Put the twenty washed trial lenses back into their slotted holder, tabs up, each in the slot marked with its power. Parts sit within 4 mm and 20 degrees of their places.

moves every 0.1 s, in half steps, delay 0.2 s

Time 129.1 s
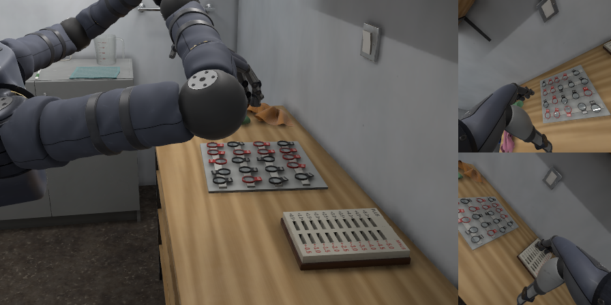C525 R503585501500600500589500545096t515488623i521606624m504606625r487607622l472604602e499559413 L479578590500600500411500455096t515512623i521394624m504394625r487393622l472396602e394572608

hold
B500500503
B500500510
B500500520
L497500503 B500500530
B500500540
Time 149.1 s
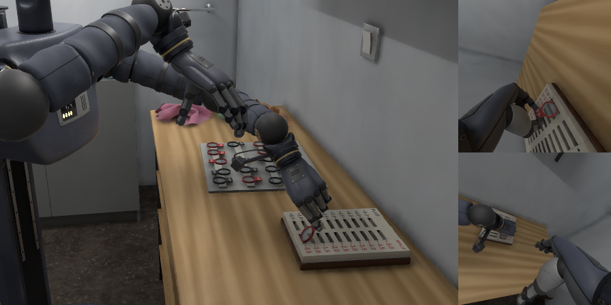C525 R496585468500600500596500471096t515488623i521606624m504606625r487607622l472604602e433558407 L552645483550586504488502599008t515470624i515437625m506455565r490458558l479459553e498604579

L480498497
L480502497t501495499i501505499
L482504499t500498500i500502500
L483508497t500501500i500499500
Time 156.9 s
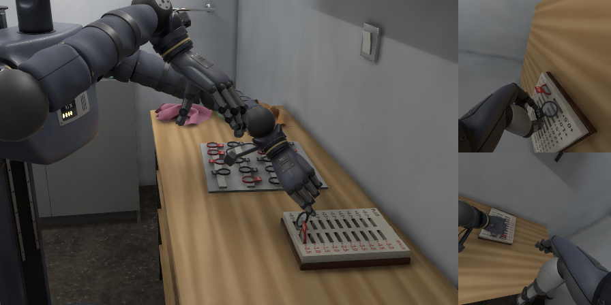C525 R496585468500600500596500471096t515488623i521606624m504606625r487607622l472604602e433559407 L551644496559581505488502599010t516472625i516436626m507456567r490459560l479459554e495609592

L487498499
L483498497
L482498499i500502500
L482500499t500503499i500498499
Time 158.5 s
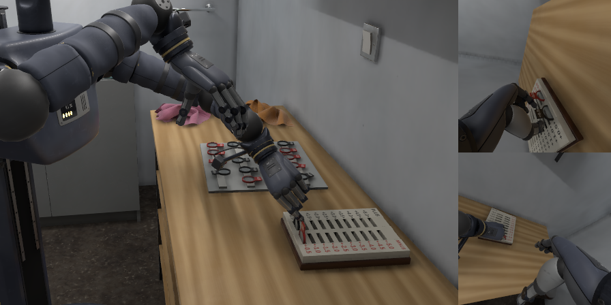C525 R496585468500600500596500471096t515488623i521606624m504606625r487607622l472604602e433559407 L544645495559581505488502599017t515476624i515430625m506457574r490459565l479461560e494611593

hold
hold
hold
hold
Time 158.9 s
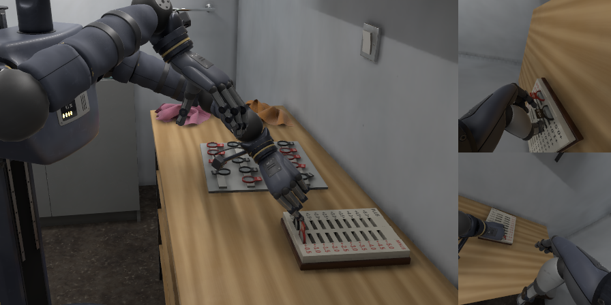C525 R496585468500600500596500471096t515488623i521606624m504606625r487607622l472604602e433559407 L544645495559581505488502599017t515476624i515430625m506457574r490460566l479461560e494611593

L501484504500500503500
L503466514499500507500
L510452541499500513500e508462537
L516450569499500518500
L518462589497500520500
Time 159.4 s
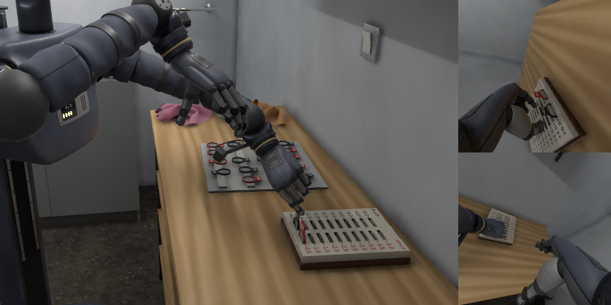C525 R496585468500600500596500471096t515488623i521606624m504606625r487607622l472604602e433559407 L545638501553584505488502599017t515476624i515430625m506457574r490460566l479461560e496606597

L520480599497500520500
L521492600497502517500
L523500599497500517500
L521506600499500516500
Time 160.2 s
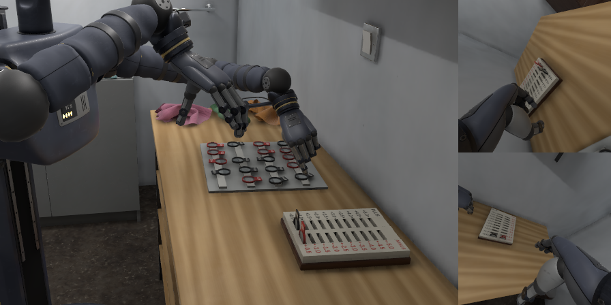C525 R496585468500600500596500471096t515488623i521606624m504606625r487607622l472604602e433559407 L553637543531595501488503599017t515476624i515430625m506457574r490460566l479461560e486600624

L521520598499500516500
L521522598499500516500
L518526598500500517500
L520530596500500517500
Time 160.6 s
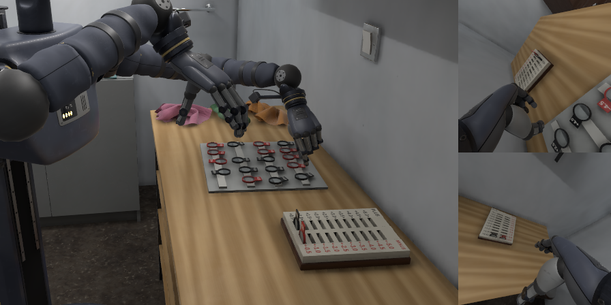C525 R496585468500600500596500471096t515488623i521606624m504606625r487607622l472604602e433559407 L557641564520598500488503599017t515476624i515430625m506457574r490460566l479461560e482599631

L520532591499500516500
L517530576499500516500
L511526559499500513500
L507520535500500508500
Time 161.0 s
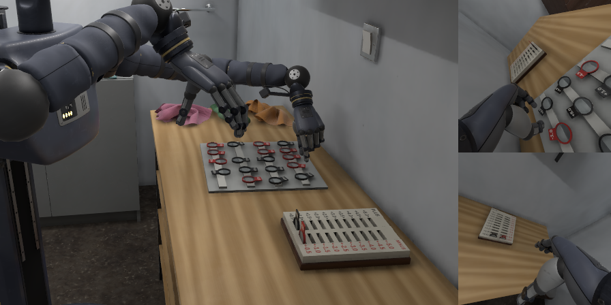C525 R496585468500600500596500471096t515488623i521606624m504606625r487607622l472604602e433559407 L560648582508600498488503599017t515476624i515430625m506457574r490460566l479461560e482600631

L504516518501500507500
L503508506
hold
hold
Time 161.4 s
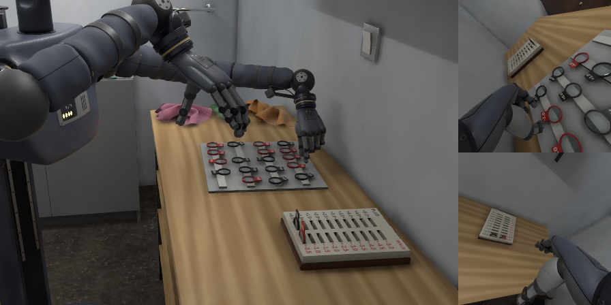C525 R496585468500600500596500471096t515488623i521606624m504606625r487607622l472604602e433559407 L561651586504600498488502599017t515476624i515430625m506457574r490460566l479461560e483601628

hold
hold
L472504503t500496500i500505500
L442508504e455494557
L435518506t500496500
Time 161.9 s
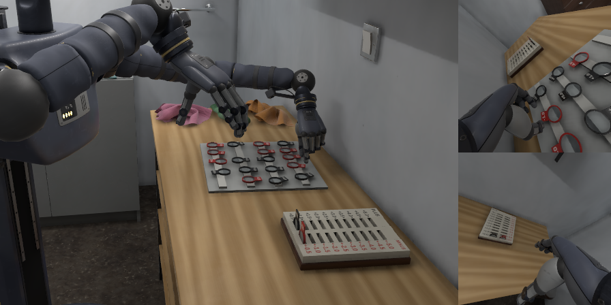C525 R497585468500600500596500471096t515488623i521606624m504606625r487607622l472604602e433559407 L557652586504600498488502599014t515474624i515433626m506457574r490460566l479461560e482601631

L449524503t500497500i500505499r500500499l500500499
L472526500t500499500i500501500r500500501l501500500
L494522500r500500501l501500500
L507512501l500500501
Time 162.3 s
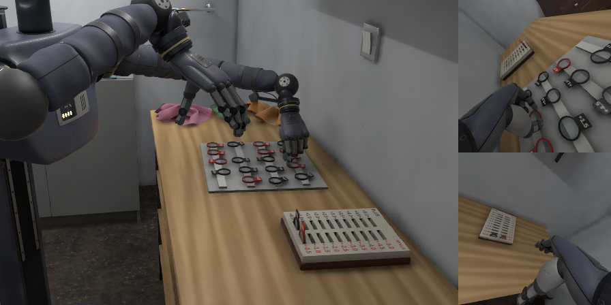C525 R496585468500600500596500471096t515488623i521606624m504606625r487607622l472604602e433559407 L548656587504600498488502599009t515471624i515437625m506457574r490460566l479461559e474600639

L513504501
L513498501
L511498500r500500499
L506492500
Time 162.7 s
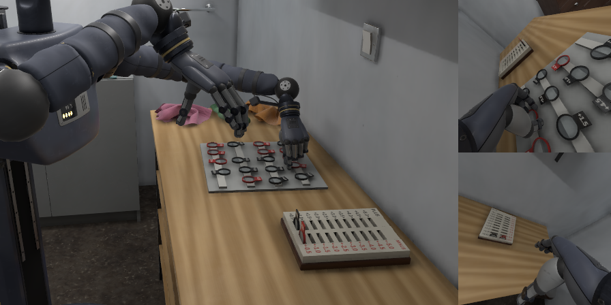C525 R496585468500600500596500471096t515488623i521606624m504606625r487607622l472604602e433559407 L550657587504600498488502599010t515471624i515436626m506457574r490460567l479461560e475601638

L503484500t500504500i500496500
L508474500500510500500i500495500
L520472500500520500500t500504500
L530480499500524500500
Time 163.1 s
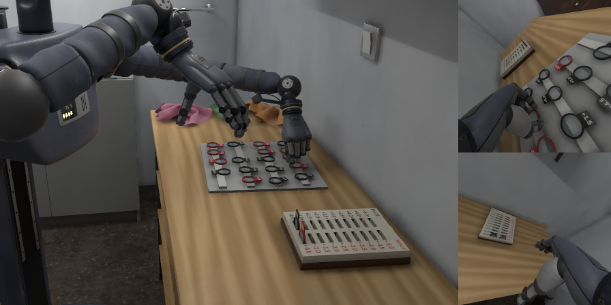C525 R496585468500600500596500471096t515488623i521606624m504606625r487607622l472604602e433559407 L552653587504600498493502600015t515474624i515432626m506456574r490460566l479461560e477601636

L537492497500526500500
L545498497500526500500
L545496497500524500500
L527496496
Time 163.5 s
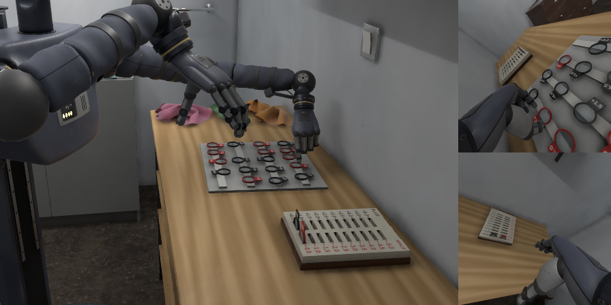C525 R496585468500600500596500471096t515488623i521606624m504606625r487607622l472604602e433559407 L559652587503600497509503600017t515476624i515431626m506456574r490460566l479461560e487600623

L507498499503504500500
hold
L500500503
hold
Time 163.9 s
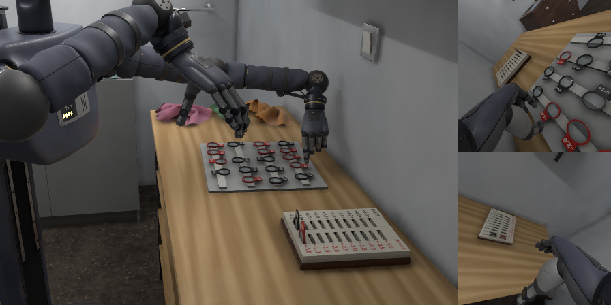C525 R496585468500600500596500471096t515488623i521606624m504606625r487607622l472604602e433559407 L563651586503600497516502599017t515476624i515431626m506456574r490460566l479461560e492598616

hold
hold
hold
L499518501499498501500
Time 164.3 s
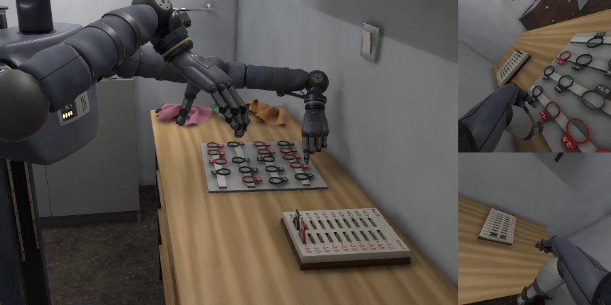C525 R496585468500600500596500471096t515488623i521606624m504606625r487607622l472604602e433559407 L563651586503600497516502599017t515476624i515431626m506456574r490460566l479461560e492598616

L500534500500496503500
L501534499
L501520499t500496500i500505500
L501508501500500497500t500495500
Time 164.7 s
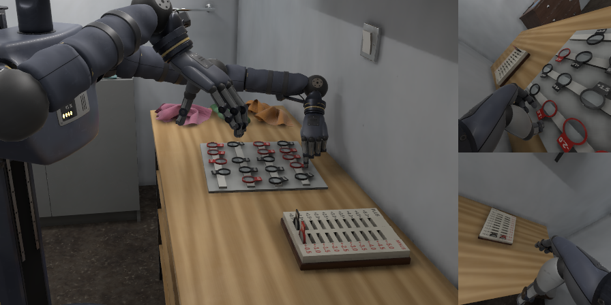C525 R496585468500600500596500471096t515488623i521606624m504606625r487607622l472604602e433559407 L563656586502600497514502599017t515476624i515431626m506456574r490460566l479461560e492600614

L499500501i500506500
Lt500496500
Lt500499500i500503499l500500499
Lt501495499i501507498m500500498r500500498l500500498
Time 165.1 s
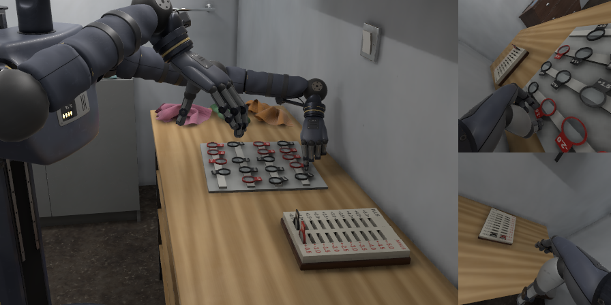C525 R496585468500600500596500471096t515488623i521606624m504606625r487607622l472604602e433559407 L563657587503600497514502599010t515471624i515436626m506456574r490460566l479461560e492601614

L500498500499500499500t501494498i501507498m500500497r500500497l501500497
L500492497t501493498i501507498m500500497r500500497
L499484490500500497500t500493498m500500497r500500497l501499497
L499474473500498494500m500500497r500500497
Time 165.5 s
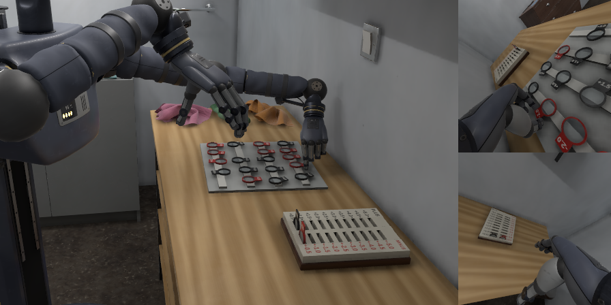C525 R496585468500600500596500471096t515488623i521606624m504606625r487607622l472604602e433559407 L563656586504600497514503599009t515471624i516438625m506456571r490460563l479461557e491601615

L496466456499496490500m500500497r500500497l500500498e480494537
L493462431497494483500m500500497r500500497l500500498
L490464411497494477500
L489468401497492475500m500500497r500499498l500499498
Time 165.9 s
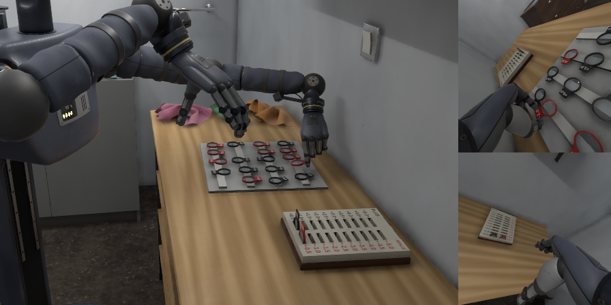C525 R496585468500600500596500471096t515488623i521606624m504606625r487607622l472604602e433559407 L562649574514599497511502599009t515471624i516438625m506456567r490460559l479460554e488600621

L489472398496492473500
L489476398496494473500
L490480397497494475500m500499499r499498499l500499499
L490482397497492475500e511498483
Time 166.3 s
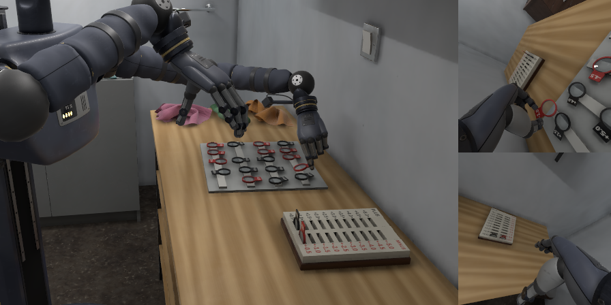C525 R496585468500600500596500471096t515488623i521606624m504606625r487607622l472604602e433559407 L561644555530595496507502600009t515471624i516438625m507456565r490459558l479460552e486602624

L490482397499492473500e516498476
L489484395499492473500
L489486395499492473500
L490488397500492475500
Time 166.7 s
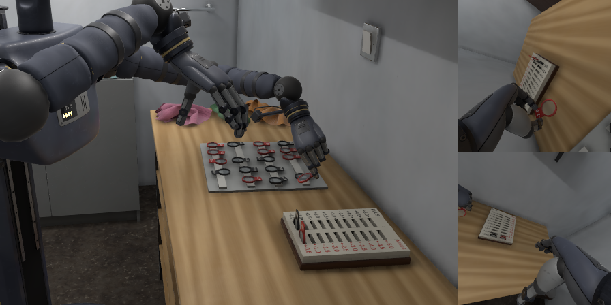C525 R496585468500600500596500471096t515488623i521606624m504606625r487607622l472604602e433559407 L560640533548588498501502600009t515471624i516438625m507455564r490458557l478459552e489602619

L490492397501492473500
L492492395501492473500
L492494395501492473500
L492496395501492473500
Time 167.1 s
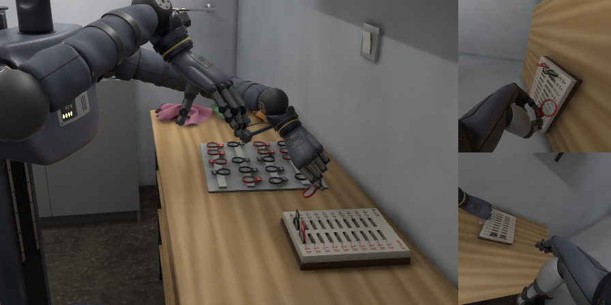C525 R496585468500600500596500471096t515488623i521606624m504606625r487607622l472604602e433559407 L558637508566575502495502600009t515471624i516438625m507455564r490458557l478459552e494606605

L492500398501492473500
L493502414501494476500
L496506434503496480500
L497510458501498487500
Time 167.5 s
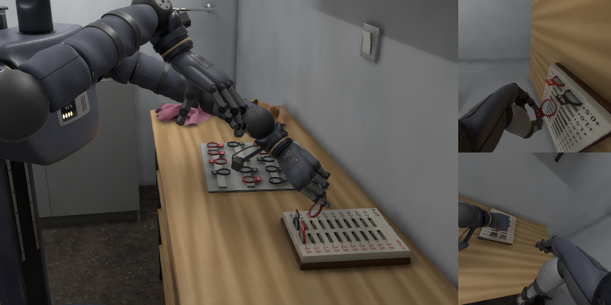C525 R496585468500600500596500471096t515488623i521606624m504606625r487607622l472604602e433559407 L557637488578562506490502600009t515470624i516438625m507455564r490457557l478459552e495612586

L497510477501498493500
L500506492
hold
hold
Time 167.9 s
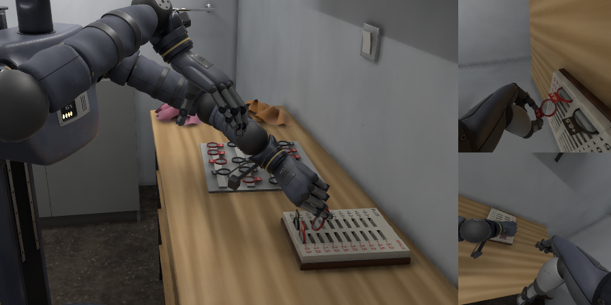C525 R496585468500600500596500471096t515488623i521606624m504606625r487607622l472604602e433559407 L557638483581559508489501599009t515470624i516438625m507455564r490457557l478459552e494614579

hold
hold
L501520501
L503538500
L500536500
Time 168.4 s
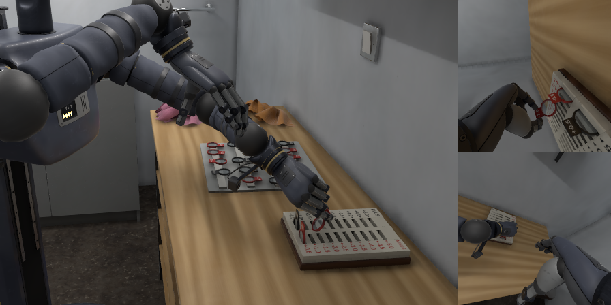C525 R496585468500600500596500471096t515488623i521606624m504606625r487607622l472604602e433559407 L557639483581558508489501599009t515470624i516438625m507455564r490457557l478459552e493615579

L497518500
L494506500
L490502499
L487498499
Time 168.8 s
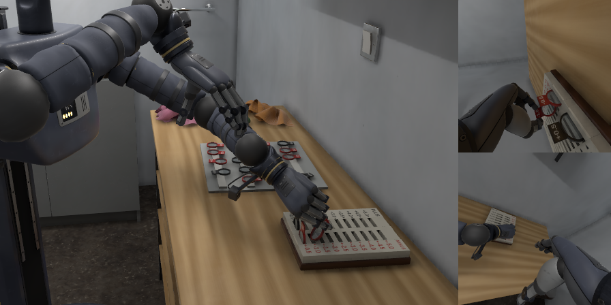C525 R496585468500600500596500471096t515488623i521606624m504606625r487607622l472604602e433559407 L557645483581559508489501599009t515470624i516438625m507455564r490457557l478459552e492618579

L483496497
L480496497t502493499
L480500497t501495499i500505499
L480504497t500498500i500502500
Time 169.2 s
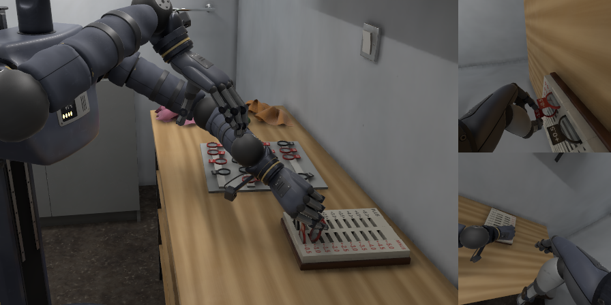C525 R496585468500600500596500471096t515488623i521606624m504606625r487607622l472604602e433559407 L554645482581559508489501599009t515470624i516438625m507455564r490457557l478459552e492619579

L482508499t499501500i500499500
Lt499502500i500498500
L497502500t500503500i500497500
L500500500t500503500i500497500
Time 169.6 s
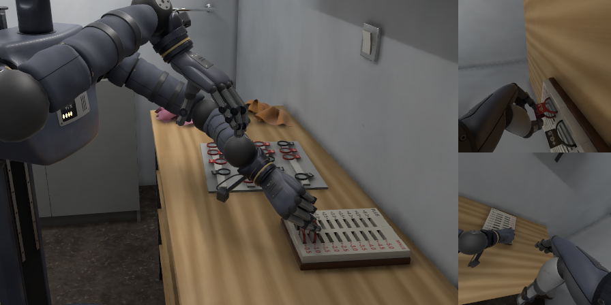C525 R496585468500600500596500471096t515488623i521606624m504606625r487607622l472604602e433559407 L550646482581559508489501599011t514472624i515436625m507455564r490457557l478459552e491620579

Li500497500m500500502r500500502l500501502
Li500497500r500500504l500500503
Lt501501500m500502505r500500504l500500504
Lm500501504r500502506l500500503
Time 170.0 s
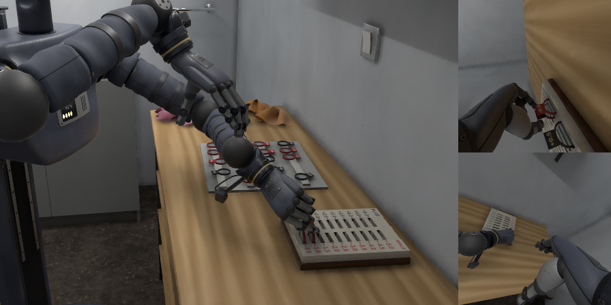C525 R496585468500600500596500471096t515488623i521606624m504606625r487607622l472604602e433559407 L550646482581559508489501599016t514475624i515433626m507455565r490458558l478459553e491620579

Lm500500503r500502504
L500496500m500500502r500502503l500500502
L500480503m500500502r500500502e508484506
L497460511499500501500m500500502
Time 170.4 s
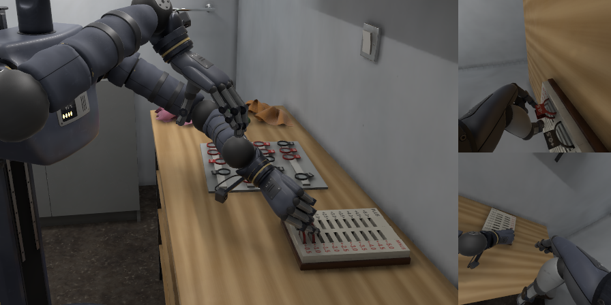C525 R496585468500600500596500471096t515488623i521606624m504606625r487607622l472604602e433559407 L550645482581559508489501599017t515475624i515431626m507456570r490460564l478459557e491620579

L490444538499500504500m500500502l501501501
L483440565m500500502
L477460588500500506500m500500502
L474488596500500508500l500501501
